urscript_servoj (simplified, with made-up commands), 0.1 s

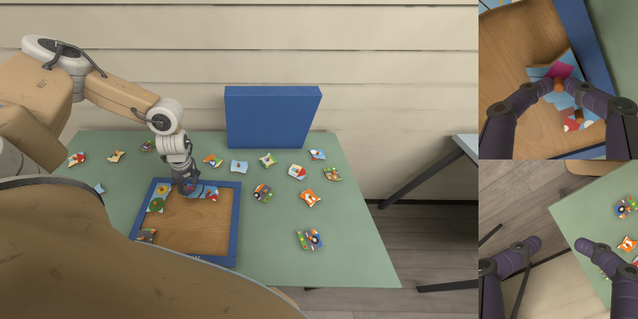R joints 144 40 -125 124 -71 33 77, 320 -289 326, 0 0 -100, 0 100 0, 33, tips 0 -25 146, 0 25 146. L joints 89 57 -124 117 -57 -16 -31, 280 358 43, 0 -1 -100, 100 6 0, 8, tips 0 13 146, 0 -11 147. Torso joints 506. Base. Head 31 52. Camera 85 40 629, 53 32 -78, 52 -85 0
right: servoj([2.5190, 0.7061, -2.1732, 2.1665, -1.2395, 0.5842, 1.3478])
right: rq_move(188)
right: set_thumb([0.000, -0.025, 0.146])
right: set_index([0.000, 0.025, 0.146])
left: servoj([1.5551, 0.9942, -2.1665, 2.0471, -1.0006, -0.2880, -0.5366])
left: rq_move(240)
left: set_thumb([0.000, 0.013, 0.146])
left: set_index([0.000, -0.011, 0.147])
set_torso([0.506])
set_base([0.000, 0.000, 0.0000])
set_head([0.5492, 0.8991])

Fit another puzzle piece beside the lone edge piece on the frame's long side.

right: rq_move(186)
right: set_index([0.000, 0.025, 0.147])
left: servoj([1.5379, 0.9822, -2.1663, 2.0271, -0.9848, -0.2919, -0.5448])
left: rq_move(255)
left: set_thumb([0.000, 0.008, 0.144])
left: set_index([0.000, -0.004, 0.144])
set_base([0.000, 0.000, 0.0002])
set_head([0.5481, 0.8991])
